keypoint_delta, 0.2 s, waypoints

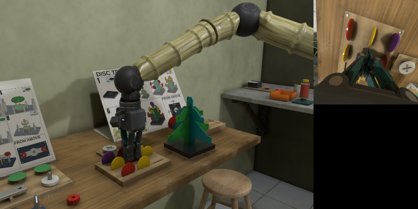R -83 364 785, 0 100 -1, -67 1 74, 2. Camera 411, 0 25 97, 100 2 0

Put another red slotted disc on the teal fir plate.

R500493500497501504503500497
